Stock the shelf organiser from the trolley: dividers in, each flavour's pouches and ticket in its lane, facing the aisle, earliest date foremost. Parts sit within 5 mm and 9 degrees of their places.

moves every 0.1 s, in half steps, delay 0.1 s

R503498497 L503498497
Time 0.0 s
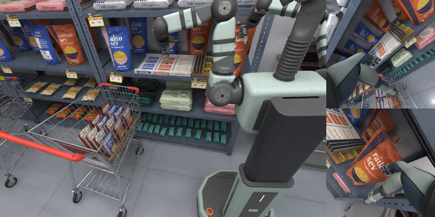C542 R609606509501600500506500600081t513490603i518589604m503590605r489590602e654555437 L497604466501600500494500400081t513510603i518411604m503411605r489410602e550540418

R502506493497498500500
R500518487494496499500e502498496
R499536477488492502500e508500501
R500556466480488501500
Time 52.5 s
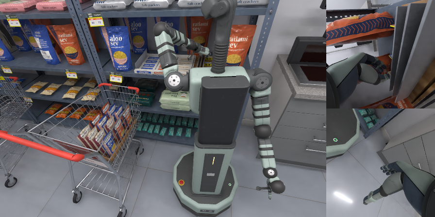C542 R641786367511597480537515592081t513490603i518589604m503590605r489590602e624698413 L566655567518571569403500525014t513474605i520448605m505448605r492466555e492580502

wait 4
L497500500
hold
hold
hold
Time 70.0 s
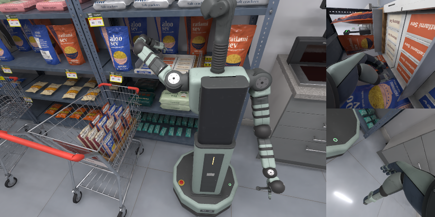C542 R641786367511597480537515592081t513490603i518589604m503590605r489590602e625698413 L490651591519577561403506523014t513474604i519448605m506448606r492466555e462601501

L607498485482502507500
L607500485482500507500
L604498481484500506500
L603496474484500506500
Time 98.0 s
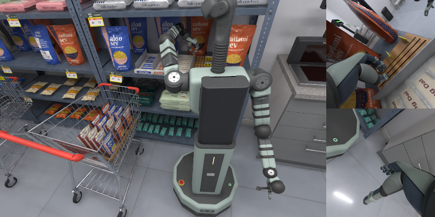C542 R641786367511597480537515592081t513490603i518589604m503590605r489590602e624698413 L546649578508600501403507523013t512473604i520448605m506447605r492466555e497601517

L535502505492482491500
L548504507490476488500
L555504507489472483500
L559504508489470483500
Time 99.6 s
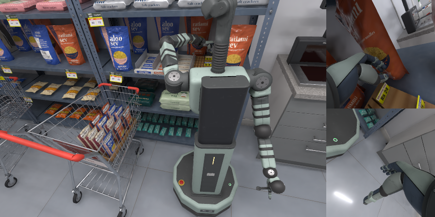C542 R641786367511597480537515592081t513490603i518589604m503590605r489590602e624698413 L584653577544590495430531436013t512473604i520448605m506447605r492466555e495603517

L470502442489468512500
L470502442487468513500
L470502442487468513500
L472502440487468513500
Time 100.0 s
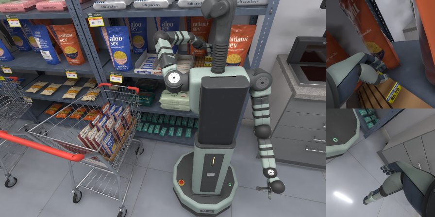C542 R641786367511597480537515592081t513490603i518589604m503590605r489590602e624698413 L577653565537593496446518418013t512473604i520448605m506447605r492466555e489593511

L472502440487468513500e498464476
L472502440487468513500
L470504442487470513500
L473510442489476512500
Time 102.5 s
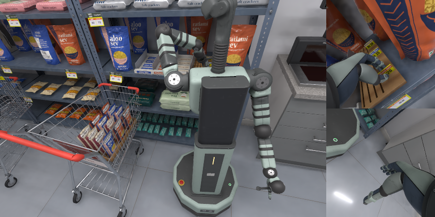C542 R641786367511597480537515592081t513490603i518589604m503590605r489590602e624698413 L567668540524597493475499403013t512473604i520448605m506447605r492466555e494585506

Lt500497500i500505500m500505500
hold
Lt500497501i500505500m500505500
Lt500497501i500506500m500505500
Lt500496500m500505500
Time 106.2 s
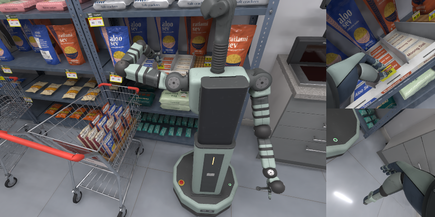C542 R641786367511597480537515592081t513490603i518589604m503590605r489590602e624698413 L482660553530596498475506403000t512467604i520456605m505456605r491464547e435616469

hold
L502498499
hold
hold
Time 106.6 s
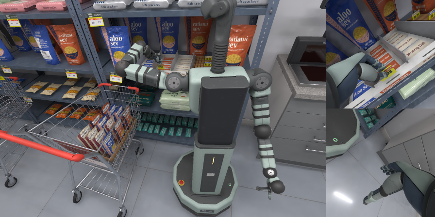C542 R641786367511597480537515592081t513490603i518589604m503590605r489590602e624698413 L483660553529596498475506403000t511467605i519456605m505456605r491463546e435616469

L503498500
L506500501
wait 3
L502500499499498498500
L502504499496498498500
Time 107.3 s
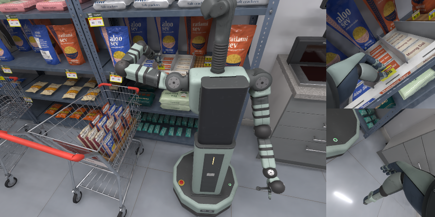C542 R641786367511597480537515592081t513490603i518589604m503590605r489590602e624698413 L483660553530596498475506403000t511467605i519456605m505456605r491463546e436616469

L502508499493498498500
L502510499492496496500
L503510497492496496500
L503506497
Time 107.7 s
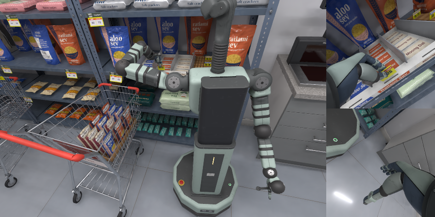C542 R641786367511597480537515592081t513490603i518589604m503590605r489590602e624698413 L483662553532595494478501403000t511467605i519456605m505456605r491463546e436615470

L502502499
hold
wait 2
L499500498
L499504498
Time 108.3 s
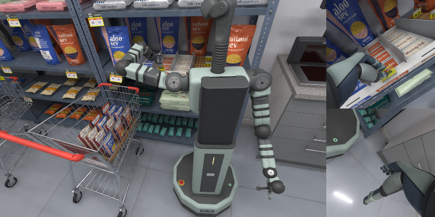C542 R641786367511597480537515592081t513490603i518589604m503590605r489590602e624698413 L483663553532594493478500402000t511467605i519456605m505456605r491463546e436615470

L499506498499500498500
L500506500
L500506500
L500506500500500503500
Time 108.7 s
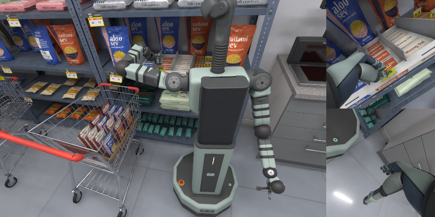C542 R641786367511597480537515592081t513490603i518589604m503590605r489590602e624698413 L482664553533594492478500402000t511467605i519456605m505456605r491463546e436616470

L502508499502500509500
L506510498505500512500
L507512496503500510500
L506512498
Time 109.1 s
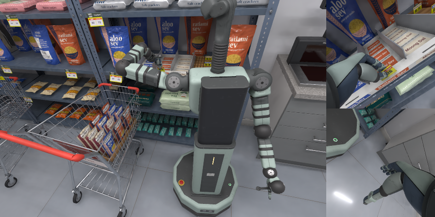C542 R641786367511597480537515592081t513490603i518589604m503590605r489590602e624698413 L483666552528596494478500402000t512467605i519456605m505456605r491463546e436615470

L504508499500500503500
L502504499
hold
hold
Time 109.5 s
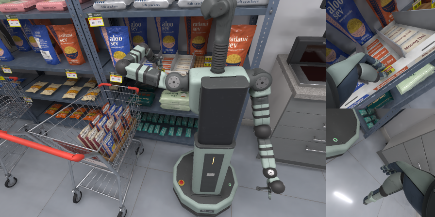C542 R641786367511597480537515592081t513490603i518589604m503590605r489590602e624698413 L483668552526596494478500402000t512467605i519456605m505456605r491463546e436615470

Lt500492497i500504499m500504498
Lt500497499i500501499m500501499
Lt500501500i499500500m500499500
Li499499500
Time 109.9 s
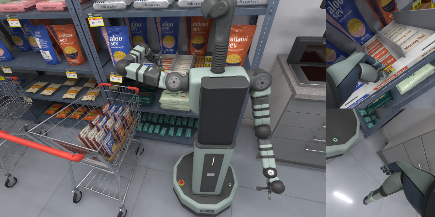C542 R641786367511597480537515592081t513490603i518589604m503590605r489590602e624698413 L483668552526596494478500402000t512468604i520456605m506455605r491463546e436615470

Lt500501500m500499500
Lt500501500i500499500m500499500
Lt500503500i500497500m500497500
Lt500506500i500493500m500494500r500501502
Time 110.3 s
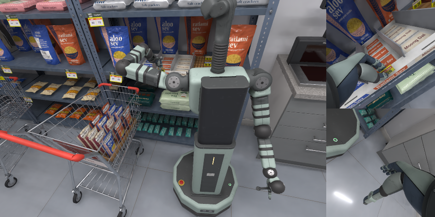C542 R641786367511597480537515592081t513490603i518589604m503590605r489590602e624698413 L483668552526596494478500402004t511470605i519454606m505454605r491463546e436615470

Lt501505500m500494500r500501504
Lt501502500
Lr500501505
Li501499500r501501504
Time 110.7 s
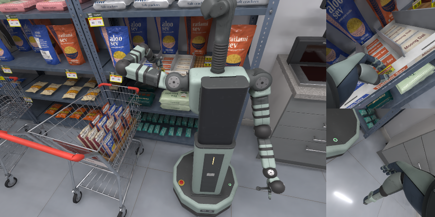C542 R641786367511597480537515592081t513490603i518589604m503590605r489590602e624698413 L483668552526596494478500402014t512474605i519448606m505448605r491465551e436615470

L503496500r501501504
L503492500r500501503
L502482499
L502468499
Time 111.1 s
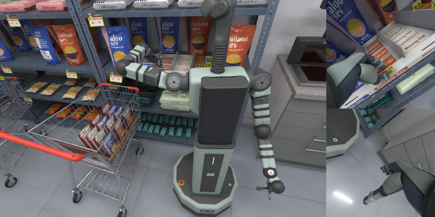C542 R641786367511597480537515592081t513490603i518589604m503590605r489590602e624698413 L483666552526596494478500402014t512474605i520448606m505448605r491466555e436615470

L503454500503500500500
L504446502506502501500
L506444501507504499500
L506454501507506499500
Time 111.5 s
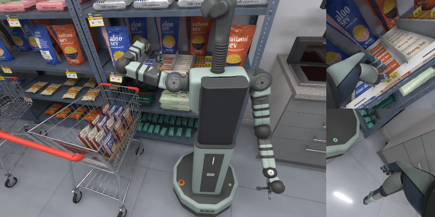C542 R641786367511597480537515592081t513490603i518589604m503590605r489590602e624698413 L484656553526597497477503403014t512474605i520448606m505448605r491466555e437612470

L504466502506504498500
L503482500
hold
hold
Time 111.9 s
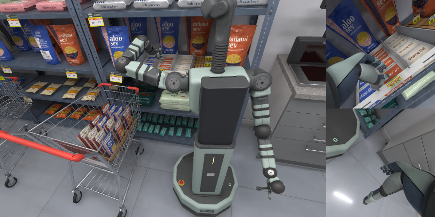C542 R641786367511597480537515592081t513490603i518589604m503590605r489590602e624698413 L484652553527596499475506403014t512474605i520448606m505448605r491466555e437611469

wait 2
L513500503
L527500504
L546500509499502498500
L564502512498502494500e517480530
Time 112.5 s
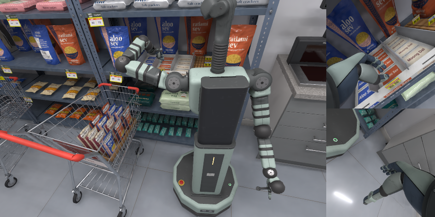C542 R641786367511597480537515592081t513490603i518589604m503590605r489590602e624698413 L487652554527596499475506403014t512474605i520448606m505448605r491466555e438608471

L584504514496502493500e526474541
L599504516496500493500e535466549
L606504519496500493500
L608504517495502491500
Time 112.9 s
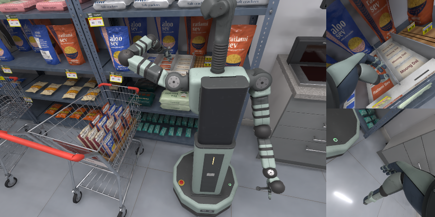C542 R641786367511597480537515592081t513490603i518589604m503590605r489590602e624698413 L506652557532595496474505403014t512474605i520448606m505448605r491466555e446601482

L606504516495502491500
L604504513495500491500
L606504509498500491500
L606504506498500491500
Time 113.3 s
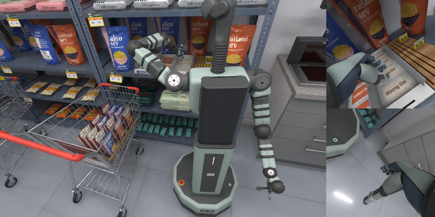C542 R641786367511597480537515592081t513490603i518589604m503590605r489590602e625698413 L528653561537592492474502403014t512474605i520448606m505448605r491466555e458595494

L605504501496500493500e562492550
L605504499496500493500
L605504499496500493500
L605504499496500493500
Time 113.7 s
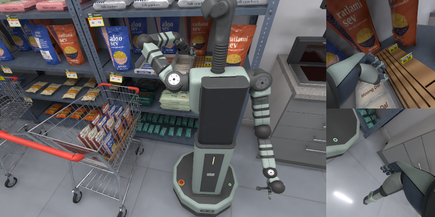C542 R641786367511597480537515592081t513490603i518589604m503590605r489590602e625698413 L551654562542590490474501403014t512474605i520448606m505448605r491466555e472593504

L595508499496500493500
L581514501498500494500
L561518501498500494500
L541520502
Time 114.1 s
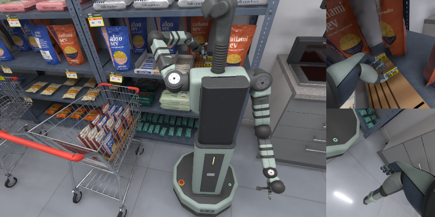C542 R641786367511597480537515592081t513490603i518589604m503590605r489590602e625698413 L571657563546588488474500403014t512474605i520448606m505448605r491466555e486594511

L520518502
L507512502
hold
L499502498
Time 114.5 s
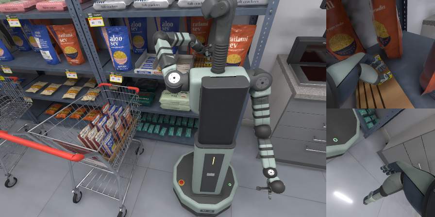C542 R641786367511597480537515592081t513490603i518589604m503590605r489590602e625698413 L575660563547587487474500403014t512474605i520448606m505448605r491466555e489596512

hold
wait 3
L497498497
L496498495
hold
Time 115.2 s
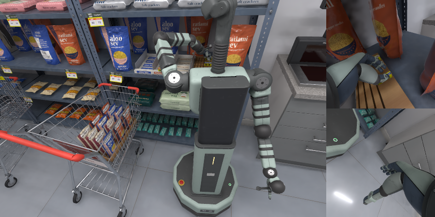C542 R641786367511597480537515592081t513490603i518589604m503590605r489590602e625698413 L575660563547587487474500403014t512474605i520448606m505448605r491466555e489596512

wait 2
L496502498
L493506498
L489512493499498498500
L486516493
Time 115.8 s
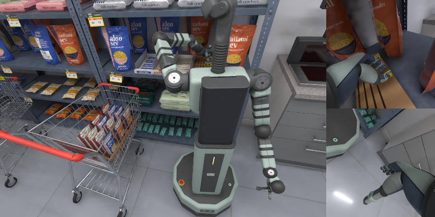C542 R641786367511597480537515592081t513490603i518589604m503590605r489590602e625698413 L574662563547587487474500403014t512474605i520448606m505448605r491466555e487596512

L488518495498498501500
L492520494
L494526492498500501500
L495532494m500497503
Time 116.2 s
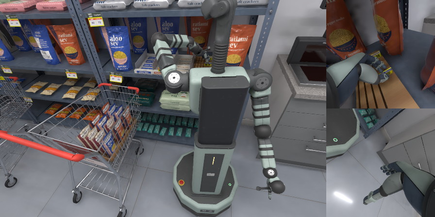C542 R641786367511597480537515592081t513490603i518589604m503590605r489590602e625698413 L572664562548587488476500403012t512474605i520448606m506450603r491466555e486597512

L495534494m499496504
L494536492t500497500i500503500m499496504
Lt500494500i500506500m500499504
Li500506500
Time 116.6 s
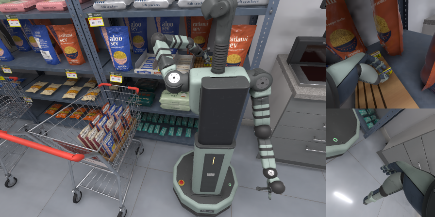C542 R641786367511597480537515592081t513490603i518589604m503590605r489590602e625698413 L572664562549587489476502403010t512472605i520449606m506450602r491466555e486598513

Lt500494500i500507500
L494536492t500494500i500506500m499500504
L494536492m499500503
Li499503499
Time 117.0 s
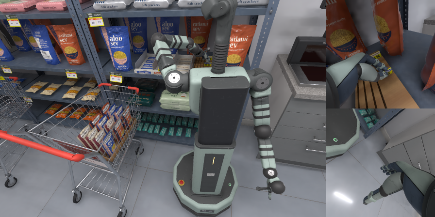C542 R641786367511597480537515592081t513490603i518589604m503590605r489590602e624698413 L572664562549587490476502403000t512466605i521456606m506452602r491466555e486598513

hold
hold
L494530492e498514507
L494520492
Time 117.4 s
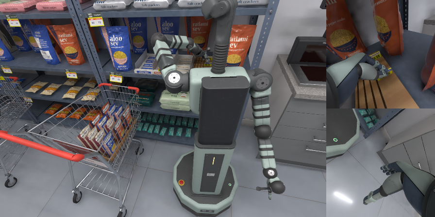C542 R641786367511597480537515592081t513490603i518589604m503590605r489590602e625698413 L572664562549587490476502403000t512465605i519459605m506452602r491466555e485598513

L494500492
L493476495m500499503
L489448499m500501502
L477428498m500504501
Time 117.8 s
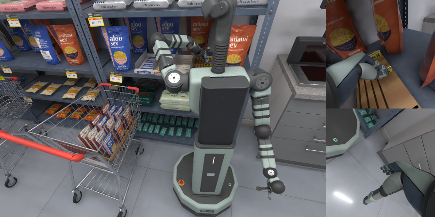C542 R641786367511597480537515592081t513490603i518589604m503590605r489590602e625698413 L571661561547587487475499403000t512465605i519459605m505452605r491466555e484595511

L448438494503500500500m500504500
L421458493t501497499m500501500
L401474494503500500500t501495498i500501499m500500499
L391482494503500500500r500500499e411516455
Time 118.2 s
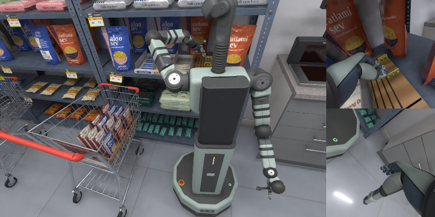C542 R641786367511597480537515592081t513490603i518589604m503590605r489590602e625698413 L559650560547587488475500403000t512465605i519459605m505455605r491466555e472592502

L390486492504500499500t501495498
L390486492t502494499m500501500r500500498
L391486491503500500500r500500498
L391484491503500500500r500500498
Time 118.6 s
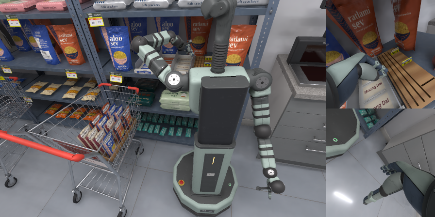C542 R641786367511597480537515592081t513490603i518589604m503590605r489590602e624698413 L535647559548587491476503403000t511464605i520460605m505455605r491466554e454597491

L391486491503502500500t502496498r500499498
L391488494503500500500r500499500
L391492497502500499500
L391496500502500499500t502495498
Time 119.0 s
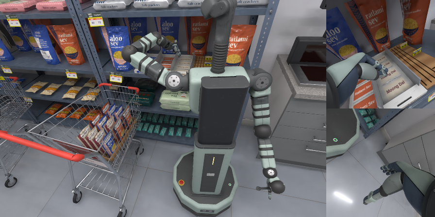C542 R641786367511597480537515592081t513490603i518589604m503590605r489590602e624698413 L512644557549587493475506403000t511465605i520460605m505455605r491465552e443604478

L392504501t502494499m500501499r500500499
L393508503
L392508504t501494498
L392508504t501496498i500499500
